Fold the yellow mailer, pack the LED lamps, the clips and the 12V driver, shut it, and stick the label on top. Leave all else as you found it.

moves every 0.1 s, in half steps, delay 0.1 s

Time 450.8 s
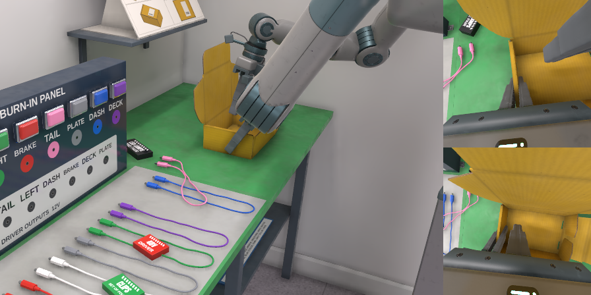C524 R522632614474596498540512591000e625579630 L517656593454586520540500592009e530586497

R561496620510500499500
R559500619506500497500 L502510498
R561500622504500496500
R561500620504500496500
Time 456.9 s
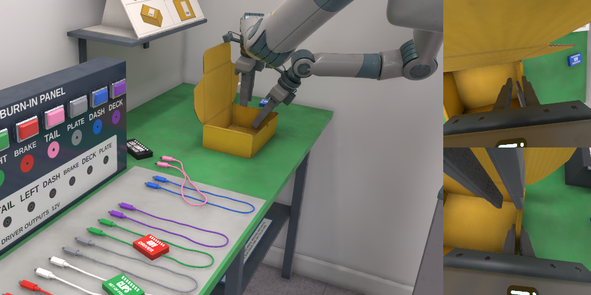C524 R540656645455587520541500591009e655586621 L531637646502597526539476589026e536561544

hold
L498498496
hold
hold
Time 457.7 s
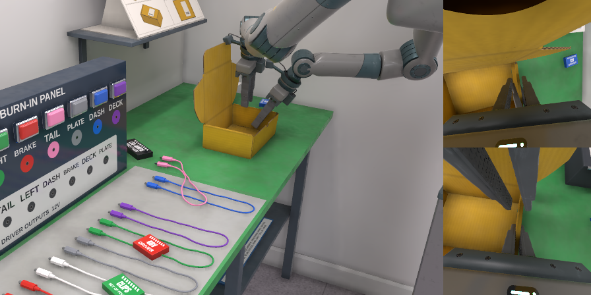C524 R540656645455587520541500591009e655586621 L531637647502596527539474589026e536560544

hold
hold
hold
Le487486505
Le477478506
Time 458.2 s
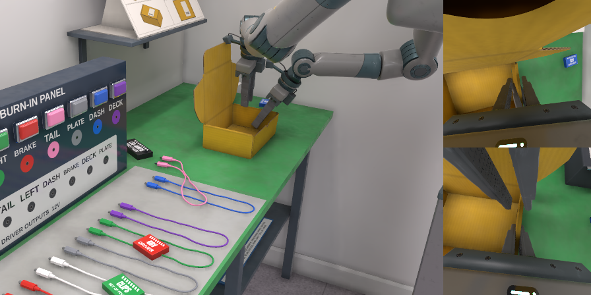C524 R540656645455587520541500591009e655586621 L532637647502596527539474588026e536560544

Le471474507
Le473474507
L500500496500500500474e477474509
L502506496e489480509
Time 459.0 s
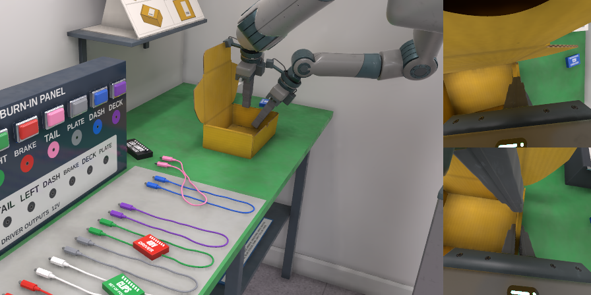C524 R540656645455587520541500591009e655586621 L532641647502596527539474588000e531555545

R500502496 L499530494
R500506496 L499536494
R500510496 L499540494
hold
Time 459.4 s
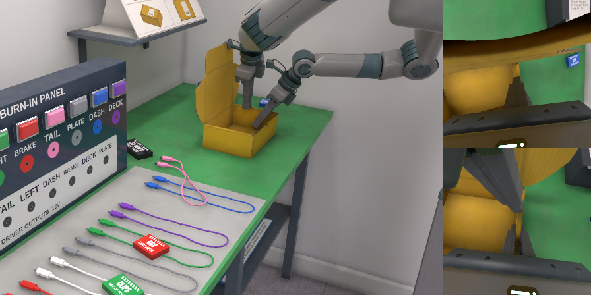C524 R540656645454587521541500591009e654586621 L532641647503596528539473588000e532555546

L499538494
hold
hold
R500502502500500500500
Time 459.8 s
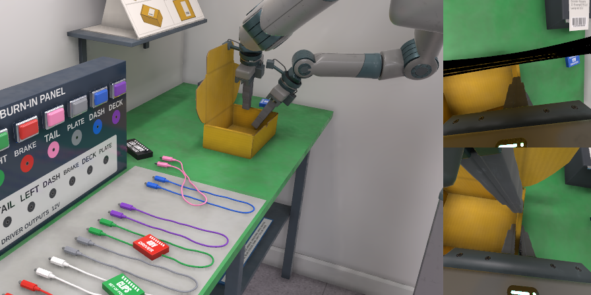C524 R540656645454587520541500591009e654586622 L532641647503596528539473588000e532554546

hold
hold
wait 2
R500502502500500500500
hold
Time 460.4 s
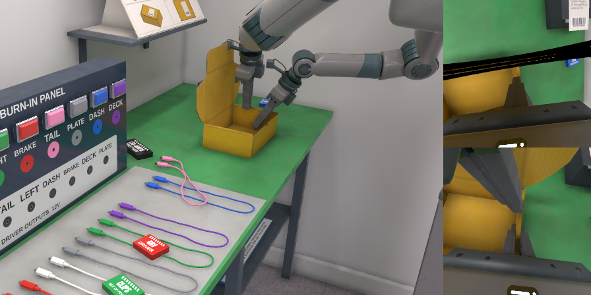C524 R540656645454587520541501591009e654586622 L532641647504596528539473588000e532555546

hold
hold
R500502502500500500523 L499516492498498504540
L501494492498498504540
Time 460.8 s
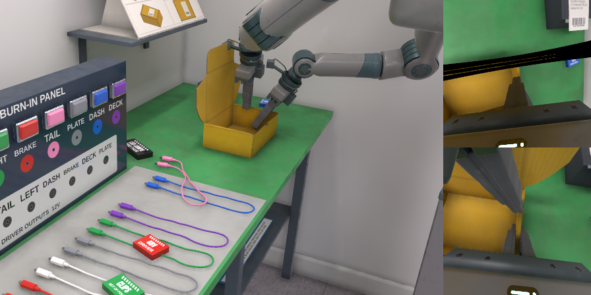C524 R540656645454587519541501591030e655586622 L532642646503596528539473588016e532555546

L509462489498500504540
L519434478498500504519
R501494494 L507440438497502508500
R501490492502500498500 L487460402497504512500e426520423
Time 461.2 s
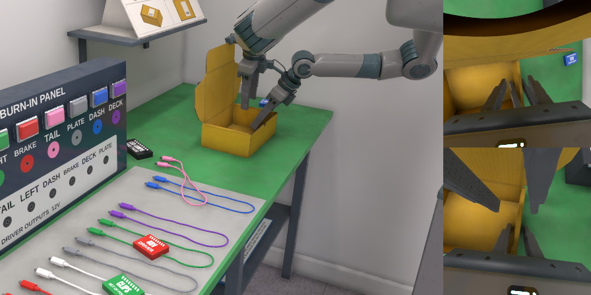C524 R540657646454587519541502591032e655586622 L533636645502596527539475588058e528556543

R499470492501500494500 L471484378494504513500e422524409
R497448494497500488500 L464496371494504513500
R496426498496500485500 L460504373492504515500
R498418500494500483500 L460504373492506515500
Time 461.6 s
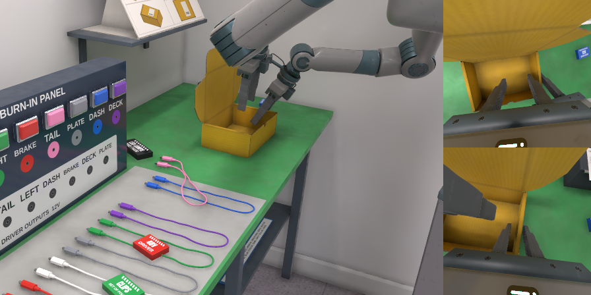C524 R540651644458589519541500591032e654585623 L529632624494597525543480588058e515560527

R498414500494500485500 L460502373492506515500e444508407
R500416504492500485500 L460502371494506515500e446504405
R512436521492498485500 L460502371494506515500e450500406
R523460545491498487500 L460504371492506515500
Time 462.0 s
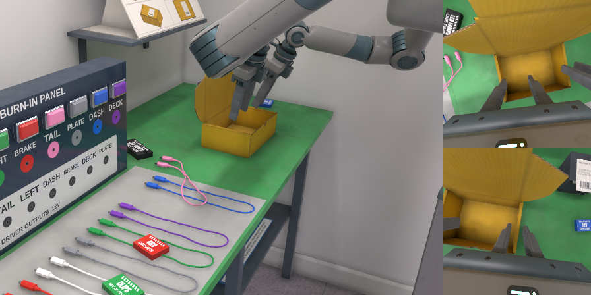C524 R540636645466593515541500591032e648581630 L522633602485596522548488587058e505563510

R537486565491500487500 L460502375492504515500
R542498571491500489500 L457502377494504515500
R544504575491500491500 L446500385494508515500e460484405
R544504575491500491500 L431502396495510511500e458472407
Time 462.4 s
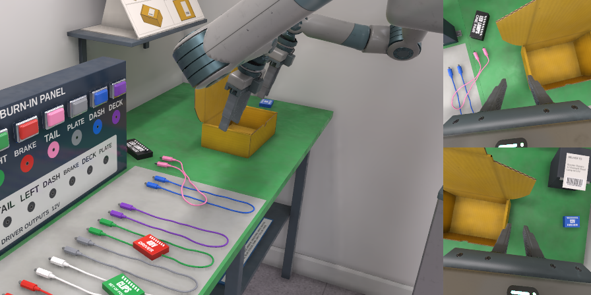C524 R546633657473596510540502591032e647576637 L514633580476595519551496586058e498563491

R542504575491500491500 L410504420497514508500e455458416
R540504571493500493500 L394506444498518504500
R529504548494500495500 L381506463498522502500
L380506477498522502500
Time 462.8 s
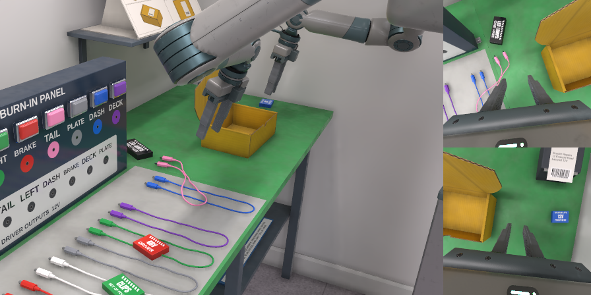C524 R553634670478597504540505591032e649570643 L498634566474595519560500580058e490557475

L383510499498520502500
L388518526498520504500
L392524550495518506500e488478555
L398528565495518506500e495484578
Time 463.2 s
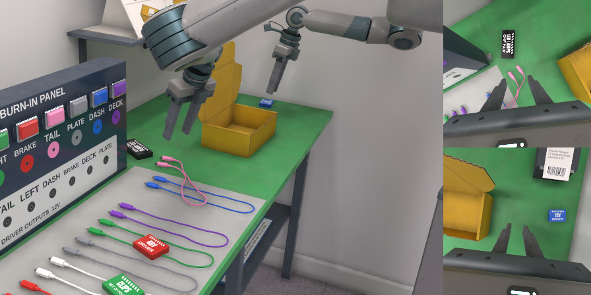C524 R554634672479598504540505591032e650569644 L474637568475595521571503571058e485549473

L405532574495514506500e504490591
L411540575497512506500
L417552573
L428556566
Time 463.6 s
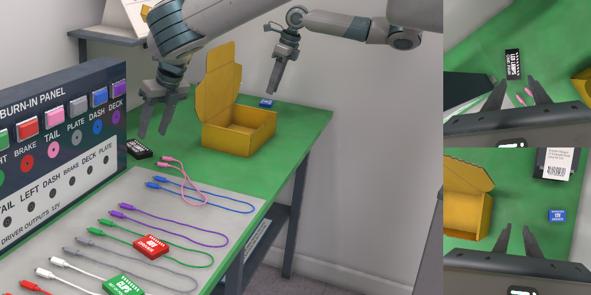C524 R554635672479598504540505591032e650569644 L457645582475595520576506565058e486549490

L453540545
L479520522
hold
hold
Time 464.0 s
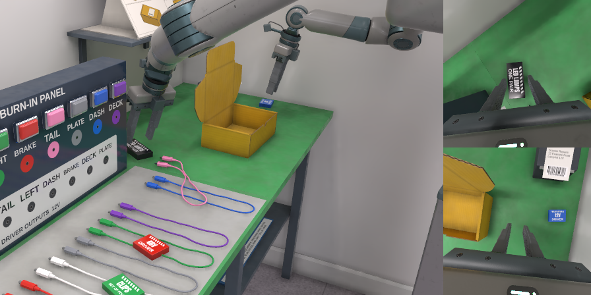C524 R554635672479598504540505591032e650569644 L451650588474594521576507565058e490550499

hold
hold
hold
L502498498
R498498498
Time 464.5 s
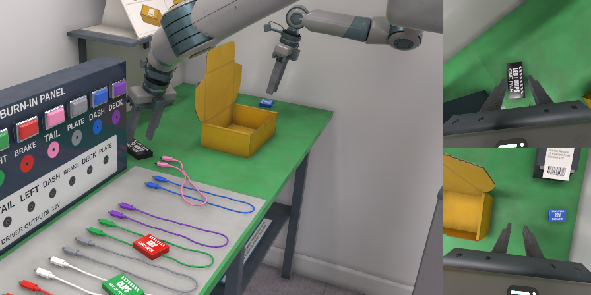C524 R554635672479598504540505591032e650569644 L451650588474594521576507565058e490551499

hold
hold
hold
L498504500500500500531
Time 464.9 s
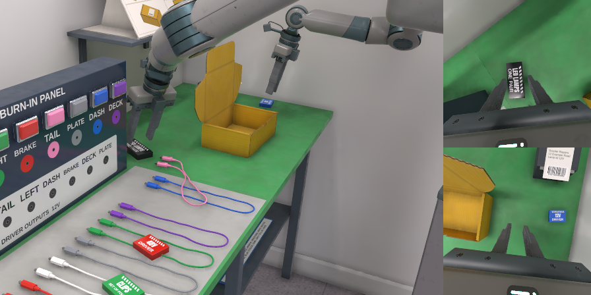C524 R553635672479598504540505591032e650569644 L451650588474594521576507565058e490551499

L496514502
L498530504
L500540500
L502530498
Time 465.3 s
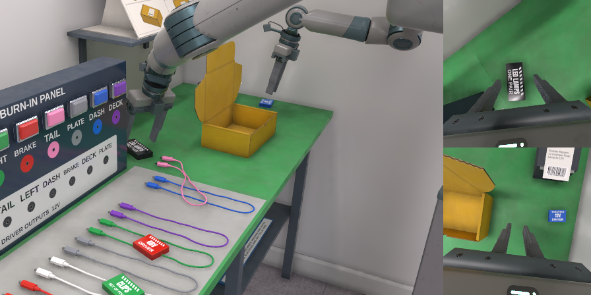C524 R553635672479598504540505591032e649569644 L451655589474594521576507565089e493553502

hold
L500500498
hold
hold
L500498496500500500460
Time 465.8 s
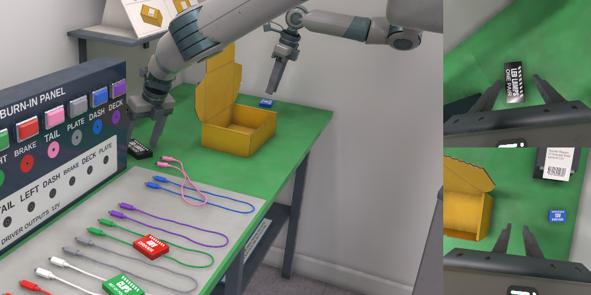C524 R553635672479598504540505591032e649569644 L451657589474594521576507565089e494554503

L500498496500500500460
L500498496500500500473
hold
L502498498500500500496
hold
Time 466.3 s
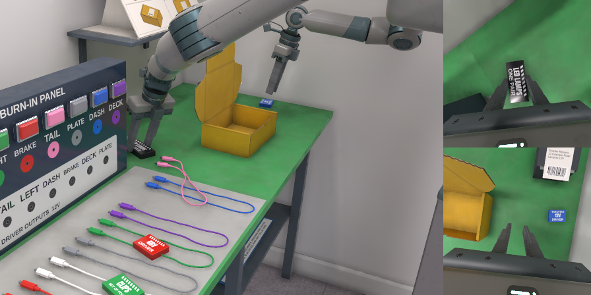C524 R553635672479598504540505591032e649569644 L451657589474594521576507565049e494554503

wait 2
L502492496
L505466491
L512436483e464468462
L533422459
L557428436500498498500
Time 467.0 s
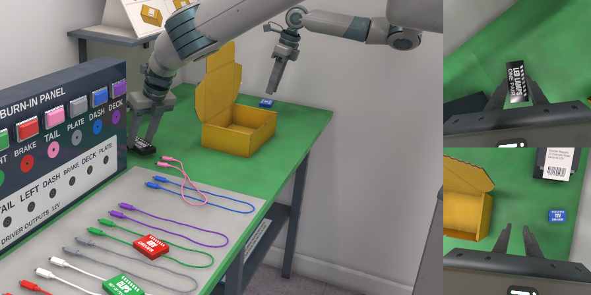C524 R553635672479598503540506591032e650569644 L452651587473594521576507565049e489550496

L577442420500494498500
L588450417502490496500
L593460420505488494500e488498410
L597466422505484492500e495502419
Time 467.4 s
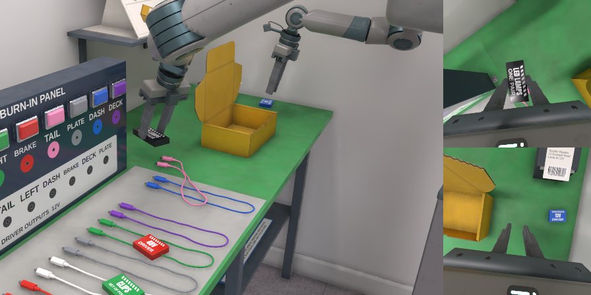C524 R554635672479598504540505591032e650569644 L465640574473594521573506568049e484548478

L604470433505482492500e503508436
L611474446505480492500e511518455
L617482477502480496500e519532494
R502498498 L620488505502478498500e527542531
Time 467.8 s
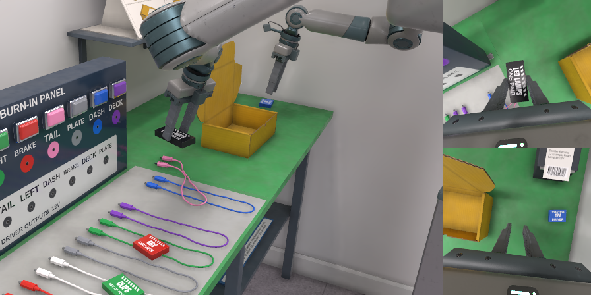C524 R553635672479598504540505591032e649569644 L484635563474594521565501576049e486551468

L619492531500478498500
L614492545500478498500
L597494567500480500500
L579496585500484500500e548534612
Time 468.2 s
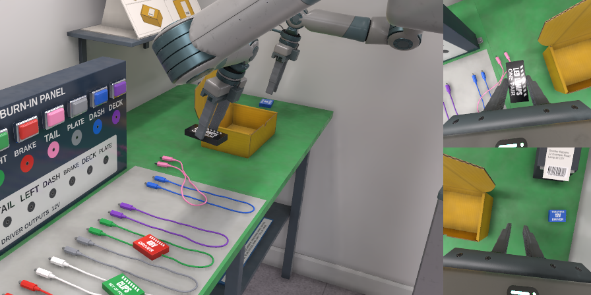C524 R554635672479598504540505591032e649569644 L502634568473595518556500583049e491557477

L557498605500488500500e547520622
L542496613500490500500e547508622
L535498619500492500500e549504620
L533496618502492500500e553498619
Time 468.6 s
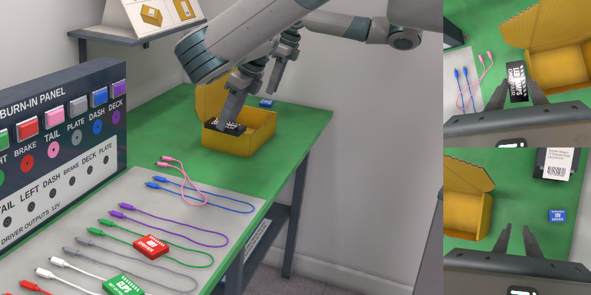C524 R554635672479598504540505591032e649569644 L513634585471595515548501588049e499562497

L533496618502492500500e560494615
L530496612502492500500e560488607
L522496577
hold
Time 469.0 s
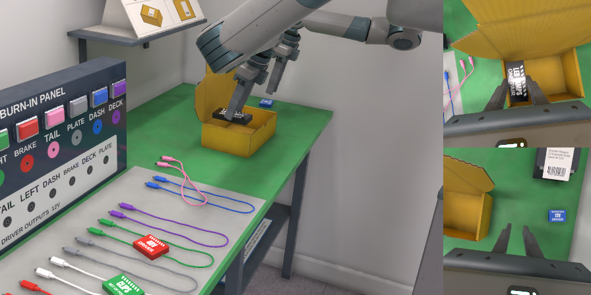C524 R554635672479598504540505591032e649569644 L519634607471595513543501590049e509562518

hold
hold
hold
hold
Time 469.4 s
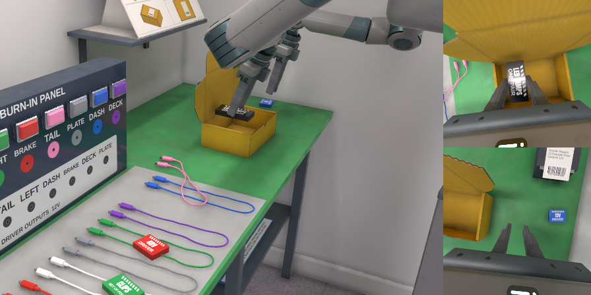C524 R554635672479598504540505591032e649569644 L520633612471595514543500590049e512561522

hold
L500534498
L498572498
L498598496
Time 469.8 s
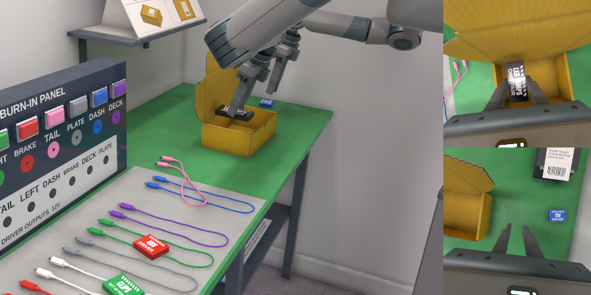C524 R554635672479598504540506591032e649569644 L520635612471595514543500590049e512561523

L498596498e538528504
L500580498e533520508
L500560498e527514507
L500534496e515510506
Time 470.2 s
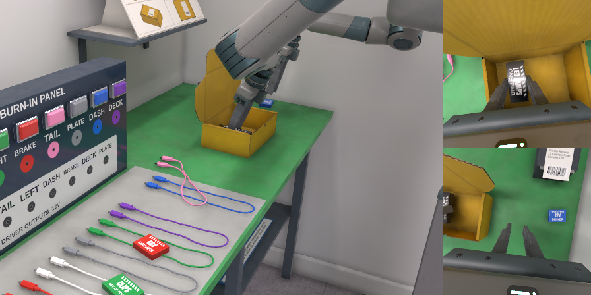C524 R554635672479598504540505591032e649569644 L520652612471595513543501590049e519567523

hold
hold
hold
hold
